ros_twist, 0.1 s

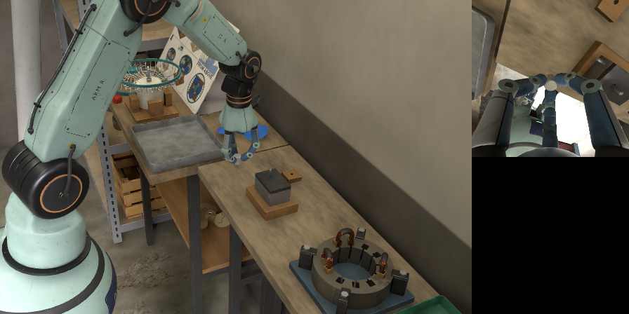R 380 245 940, -1 1 -100, 22 -98 -1, 14, tips 0 -15 146, 14 8 146, -13 7 146. Base. Camera 143 -825 1659, 18 81 -55, 98 -20 2

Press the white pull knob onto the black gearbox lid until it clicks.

twist: {linear: {x: 0.121, y: -0.164, z: 0.092}, angular: {x: 0.00, y: 0.00, z: 0.00}}
gripper: {position: 0.000}
thumb: {thumb_x: 0.000, thumb_y: 0.000, thumb_z: 0.000}
index: {index_x: 0.000, index_y: 0.000, index_z: 0.000}
middle: {middle_x: 0.000, middle_y: 0.000, middle_z: 0.000}
cmd_vel: {linear: {x: 0.000, y: 0.000}, angular: {z: 0.00}}
